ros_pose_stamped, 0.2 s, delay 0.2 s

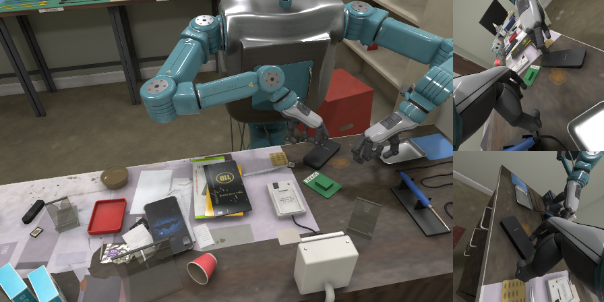R 455 -1 44, 5 1 -100, 51 86 4, 34, tips 15 13 114, 15 82 117, 6 43 74. L 567 138 61, 5 0 -100, -12 99 0, 35, tips 15 -12 112, 15 -82 113, 6 -43 74. Base. Camera 1172 -288 646, -77 7 -63, 13 99 -5
right_pose: {position: {x: 0.4545, y: -0.0015, z: 0.0440}, orientation: {x: 0.265, y: 0.964, z: 0.012, w: 0.023}}
right_gripper: {position: 0.0341}
right_thumb: {thumb_x: 0.0150, thumb_y: 0.0135, thumb_z: 0.1141}
right_index: {index_x: 0.0147, index_y: 0.0819, index_z: 0.1168}
right_middle: {middle_x: 0.0063, middle_y: 0.0433, middle_z: 0.0740}
left_pose: {position: {x: 0.5674, y: 0.1379, z: 0.0615}, orientation: {x: -0.060, y: 0.998, z: 0.000, w: 0.027}}
left_gripper: {position: 0.0354}
left_thumb: {thumb_x: 0.0153, thumb_y: -0.0122, thumb_z: 0.1117}
left_index: {index_x: 0.0152, index_y: -0.0820, index_z: 0.1126}
left_middle: {middle_x: 0.0064, middle_y: -0.0432, middle_z: 0.0741}
base: {forward: 0.0000, left: 0.0000, turn_left: 0.000}

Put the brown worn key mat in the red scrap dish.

right_pose: {position: {x: 0.4498, y: -0.0434, z: 0.0347}, orientation: {x: 0.123, y: 0.992, z: 0.010, w: 0.036}}
right_gripper: {position: 0.0206}
right_thumb: {thumb_x: 0.0154, thumb_y: 0.0191, thumb_z: 0.1079}
right_index: {index_x: 0.0156, index_y: 0.0754, index_z: 0.1110}
right_middle: {middle_x: 0.0063, middle_y: 0.0433, middle_z: 0.0729}
left_pose: {position: {x: 0.5676, y: 0.1380, z: 0.0612}, orientation: {x: -0.060, y: 0.998, z: 0.001, w: 0.027}}
left_gripper: {position: 0.0355}
left_index: {index_x: 0.0149, index_y: -0.0825, index_z: 0.1131}
left_middle: {middle_x: 0.0064, middle_y: -0.0433, middle_z: 0.0737}
base: {forward: -0.0001, left: 0.0000, turn_left: 0.000}
